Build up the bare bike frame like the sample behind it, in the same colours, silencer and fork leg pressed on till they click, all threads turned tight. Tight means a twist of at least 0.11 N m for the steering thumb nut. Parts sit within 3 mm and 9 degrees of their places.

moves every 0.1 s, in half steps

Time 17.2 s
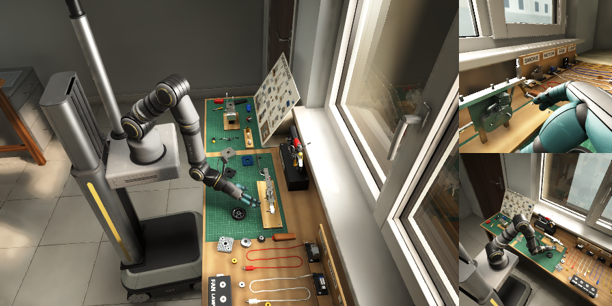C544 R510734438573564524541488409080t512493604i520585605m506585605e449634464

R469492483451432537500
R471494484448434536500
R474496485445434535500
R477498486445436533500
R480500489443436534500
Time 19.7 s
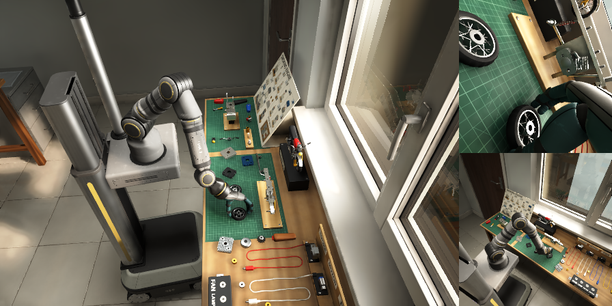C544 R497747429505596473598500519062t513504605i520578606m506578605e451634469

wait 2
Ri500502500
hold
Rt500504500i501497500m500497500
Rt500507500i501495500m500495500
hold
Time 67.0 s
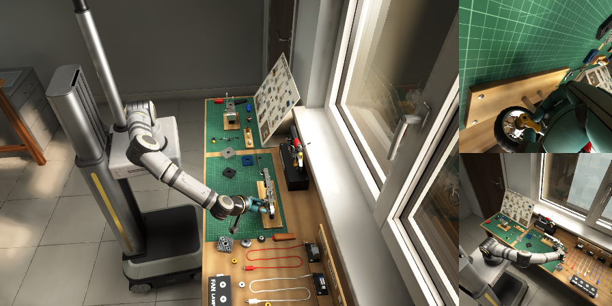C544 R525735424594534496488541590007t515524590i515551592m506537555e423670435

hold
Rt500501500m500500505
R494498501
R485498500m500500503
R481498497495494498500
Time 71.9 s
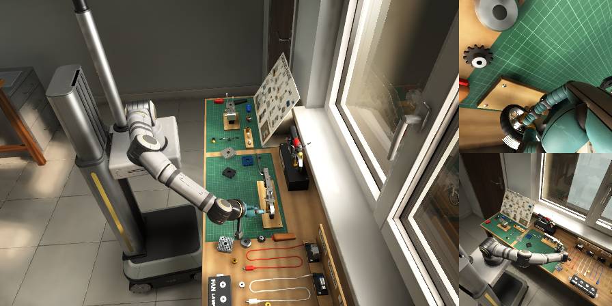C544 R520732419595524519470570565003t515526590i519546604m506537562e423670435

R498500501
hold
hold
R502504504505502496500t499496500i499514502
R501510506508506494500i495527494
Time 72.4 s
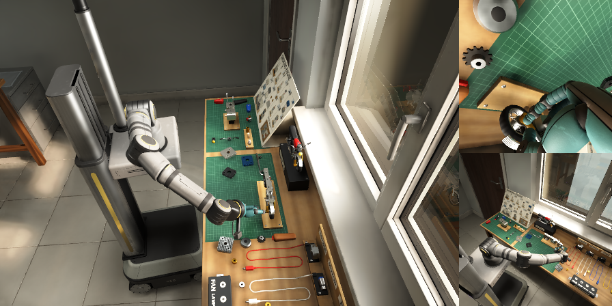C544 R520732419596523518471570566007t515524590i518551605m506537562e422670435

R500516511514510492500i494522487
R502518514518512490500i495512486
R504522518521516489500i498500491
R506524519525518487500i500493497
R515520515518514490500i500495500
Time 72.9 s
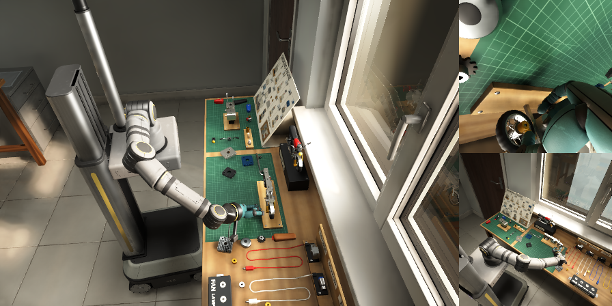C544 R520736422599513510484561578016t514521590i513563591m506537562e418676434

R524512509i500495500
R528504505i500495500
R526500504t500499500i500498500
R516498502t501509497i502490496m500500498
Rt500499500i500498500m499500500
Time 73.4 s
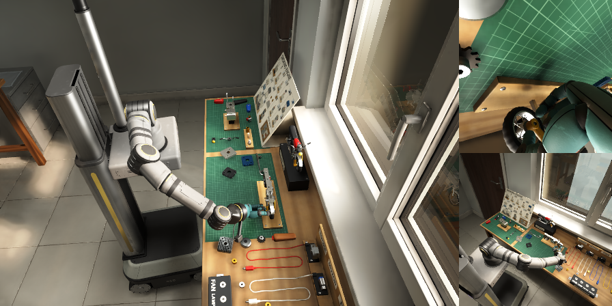C544 R525737422599511509486559579009t514525589i515555590m506537562e421679434

R503500501t501508497i502491497m500500498
Rt500496501i499503502m500500501
Rt500497501
Rt500497502i499500502
Rt500502501i500496501
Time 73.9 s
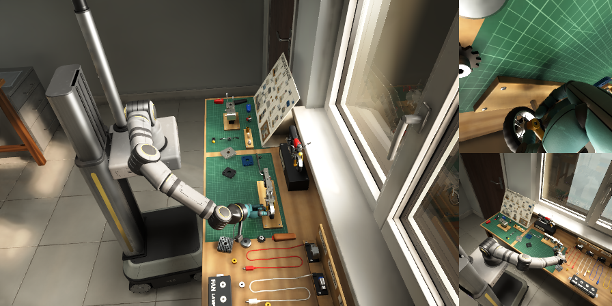C544 R525737422599511509486559579010t514523590i514555591m505537562e422679434

hold
Rt500504500i500495500
Rt500504500i501495500
Ri501495500
Ri501495500
Rt500499499i500498499
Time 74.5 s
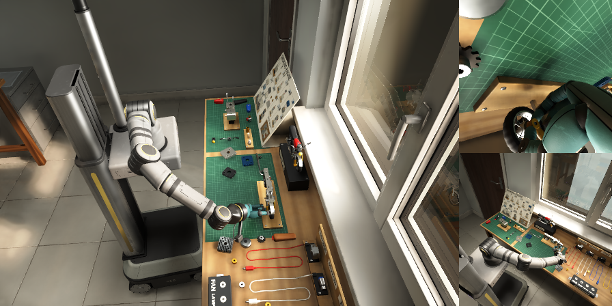C544 R525737423599511509486559579003t514527591i515548592m505537562e421679434

Rt500501498i500497497m500500497
hold
Rt501504499i501495498
Rt501504499m500500497
R496498500
Rm500500497
R496498500m500500497
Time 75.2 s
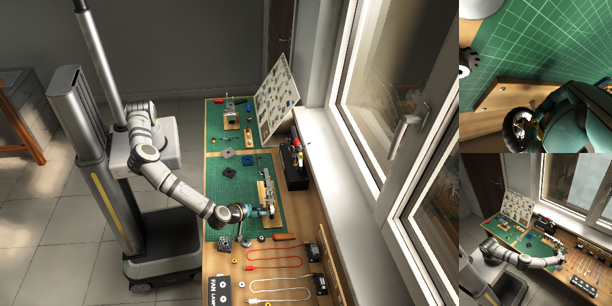C544 R525737423599511509486559579002t515528590i516548592m506537557e421679434

hold
hold
R497500499
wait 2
Rt500502499i500498498
Rt501500500i500499500
Rt500499500i500501500
Rt500498500i500502500
Rt500497500
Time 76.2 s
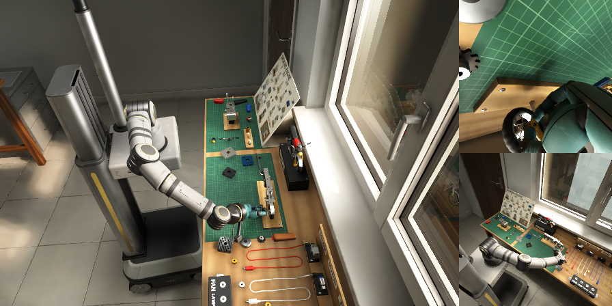C544 R524737422599511509486560579004t515527590i515550593m506537555e421679434

Rt500497500i500503499
Rt500497500i500503500
Rt500499500i500503500
Ri500503500m500500504
Rm500500505
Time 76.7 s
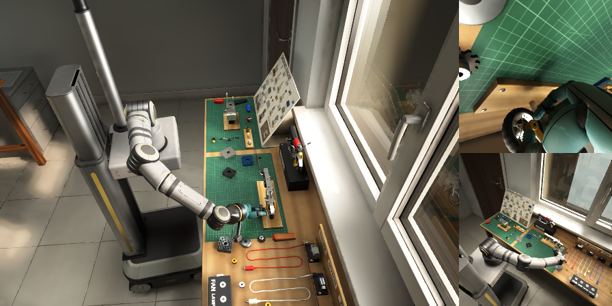C544 R524737422599511509486559579009t515524590i515553592m506537556e421679434

R498498501i499501499m500500505
R494498501m500500504
R485498500
R473498499
R473498499m500500501
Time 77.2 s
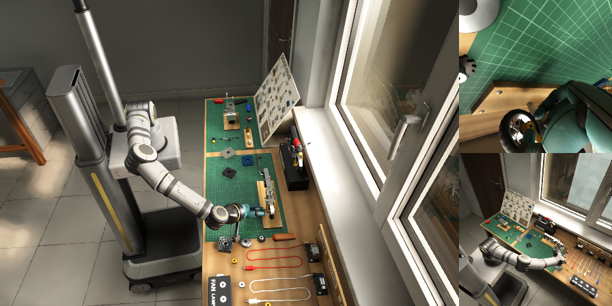C544 R522737422599511509486559579009t515524590i515555592m506536562e419678434

R482498499
R494500501
hold
hold
R490498502498498501500t499494501i499506500
R477498503495494502500
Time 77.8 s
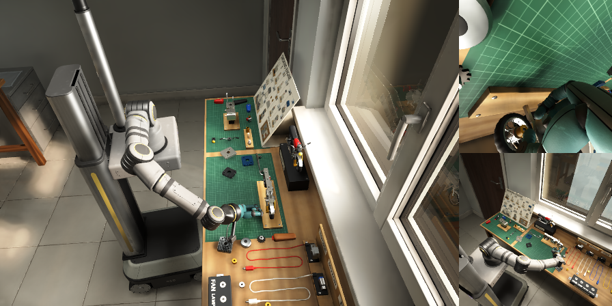C544 R519737422599511509486560579010t514523591i514555592m506536562e416677433

R469496505485488506500t499495500
R468496507478480510500e494468501
R466492517469470514500e498452505
R463492525459462516500e501442508
R461490535449452518500
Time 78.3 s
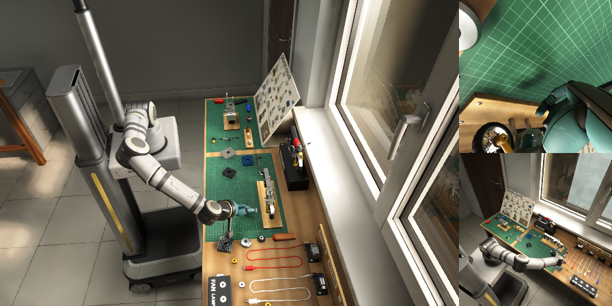C544 R512736425595521522470571564018t514518591i514561592m506536562e415669434

R463490540442446517500
R466490548439440516500
R470490550438438514500
R474492555439436511500
R477490558440436509500e522428541
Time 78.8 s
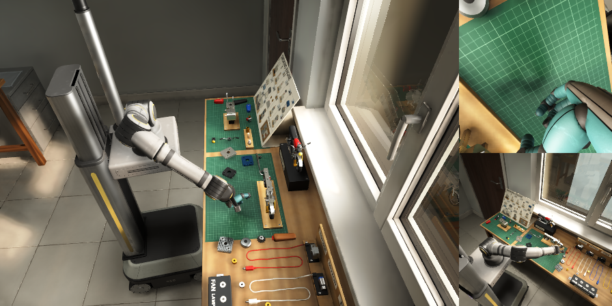C544 R504735435577546545445583510018t514518591i514561592m506536562e419651440

R483492560443434505500
R487490560445432504500
R492492560446430502500
R496492561447428499500
R500494559449428498500e526452554
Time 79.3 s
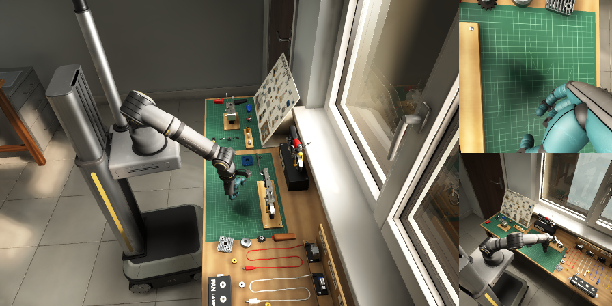C544 R500734448550568553454573449018t514518591i514561592m506536562e424637450

R503494557449426498500e526458554
R508496558451426498500
R511496561455424496500
R514496562456424495500
R518496560459422496500
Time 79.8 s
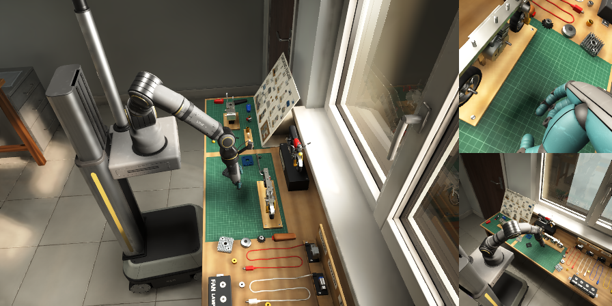C544 R501734461523586546496548412018t514518591i514561592m506536562e430629462

R521498558459422496500e524484544
R524498555460422498500e522490536
R527500556462420497500e523496532
R531500556462420499500e525498528
R536502556464420498500e528504523
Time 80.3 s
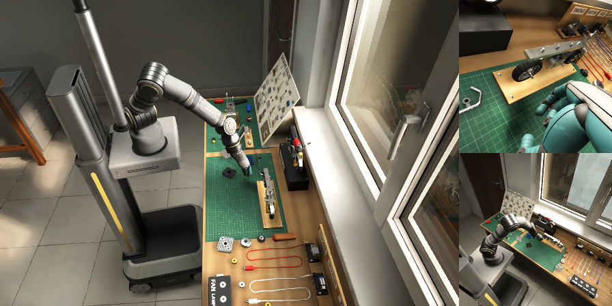C544 R505734472503597526550521416018t514518591i514561592m506536562e435627471

R538504556465420500500e530508518
R539506555465418500500e528512514
R540508552466418502500
R541510548467418504500
R542512545467420506500
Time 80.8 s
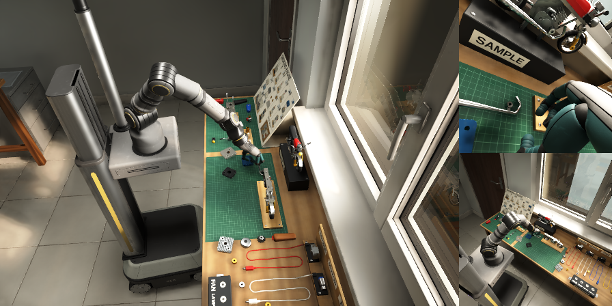C544 R513735483494600498590504457018t514518591i514561592m506536562e441629474

R540518541469422505500
R538522536472430506500
R529526527476442506500
R519526518482456504500
R510518507490474502500
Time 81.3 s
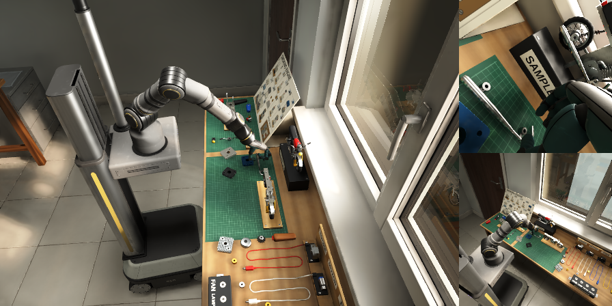C544 R520740489496597476600505504018t514518591i514561592m506536562e448634476

hold
hold
hold
hold
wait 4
R501508497t501505500i501495500
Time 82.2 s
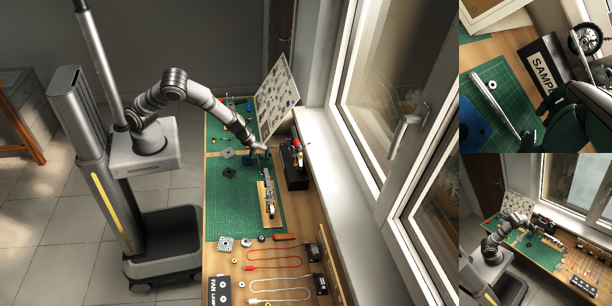C544 R521741490497597474599505509018t514518591i514561592m506536562e449635475

R500518496500502500500
R499530494i501495500
R501536493500504500500
R500538496
R500534496t500497500i500499500
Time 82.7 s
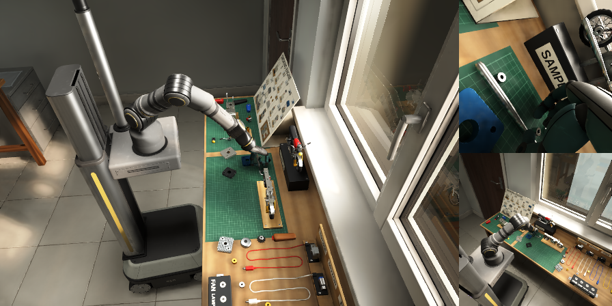C544 R521748488496597474600505507010t514523591i515555592m506536562e452639473

R500528496t500500499i500496499m500500499
R500522496t500499500i500499500m499500500
Rt500502499i500498499m500500499
R500506500t500502500i500502500m500500501
hold
Ri499502501
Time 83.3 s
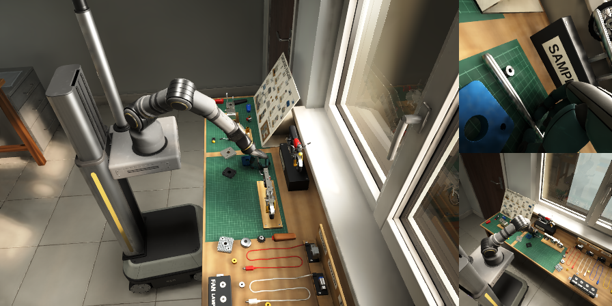C544 R521751488497597474600505507008t514524590i515553590m505536562e454643472

Ri499503502
Rt500502501i500499502
Rt500504500i500497501
Rt500504500i500496501
Rt500504500i500496501
Ri500496501
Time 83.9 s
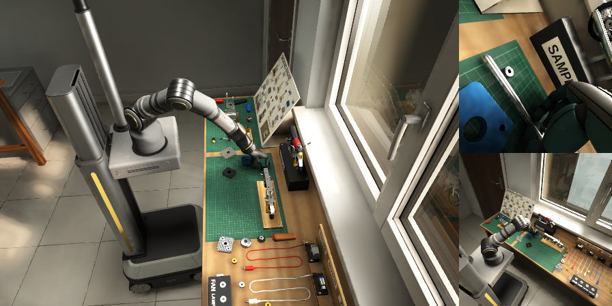C544 R521751488497597474600505507002t515529591i515550591m505536562e453643472

Rt500502500i500496501
Rt500502500i500495501
Rt500503500i500495500
Rt500504500i501495500
Rt500501499i500499499
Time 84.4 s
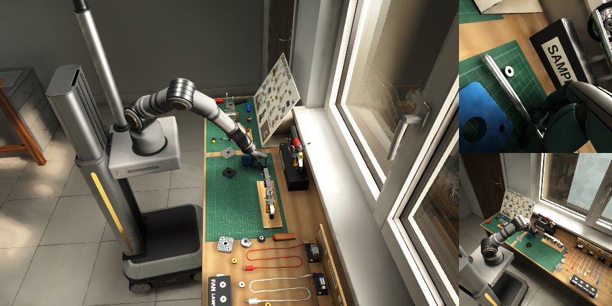C544 R521751488497597474600505507000t514531591i516545592m505536562e453643472

Rt501503497i501497498m500500498
Rt501505496i501495497m500500497
hold
Rt501505498m500500497
Rm500500497
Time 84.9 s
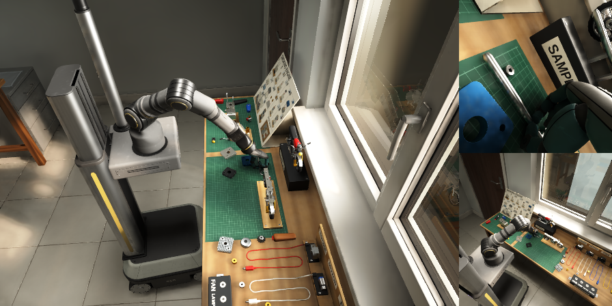C544 R521751488497597474600505507000t515531590i516545591m506536559e453643472

hold
Ri501495498m500500497
hold
hold
R498498501t500505498m500500498
R498492501
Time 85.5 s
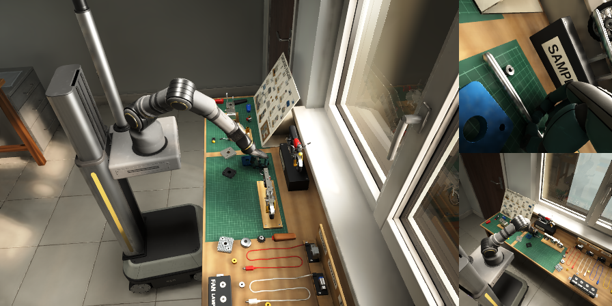C544 R521751488497597474600505507000t515531590i516545591m506536555e453643472

R498484501
R500480500t501506497i501494497m500501498
R500480500t500504499i500496498
R502484499t501502500i500498499m500501500
R500488500m500500502
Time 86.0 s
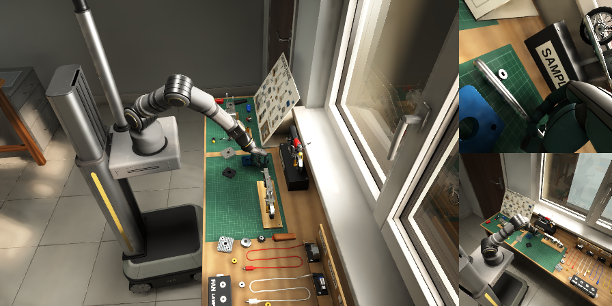C544 R521747488497597474600505507000t515531591i516545592m506538553e452640473

R500494500t501502499
Rm500500502
hold
hold
R500486500
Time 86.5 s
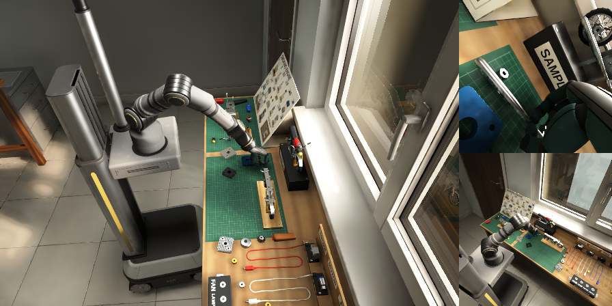C544 R521747488497597474600505507000t515531590i516545592m506537555e451639473

R499472498500502500500
R498464495501510502500
R493464488502522504500
R486472478504538505500
R477476467504552505500
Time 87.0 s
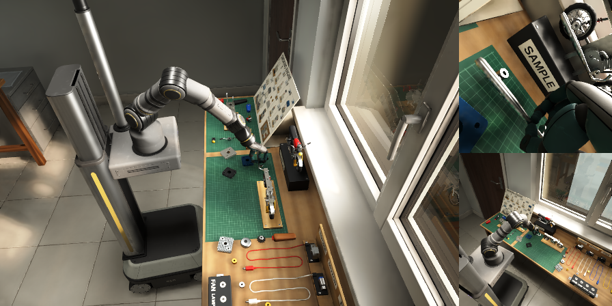C544 R519740486491597476599507492000t515531590i516545592m506537555e448634476

R465484456504568505500e489488500
R457490447504578505500
R450496441502584504500
R447500438499584503500
R443502440496584500500t500503499i500496498
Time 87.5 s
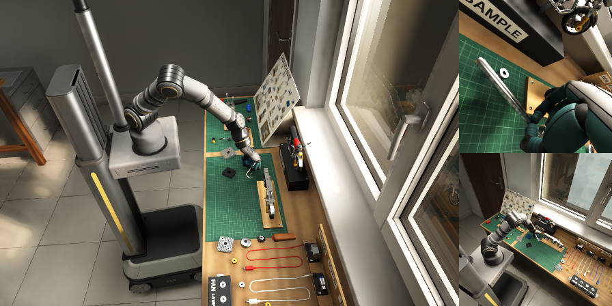C544 R509739474478597488579510439000t515531590i516545592m506537555e446632476

R440504439493582499500t501504498
R439508441489582496500i501495497m500500499e505508498
R440510443487582495500t501505498m500500498e510512493
R442512447483584492500i501494497e515518494
R443514451483582490500t501506497m500500498
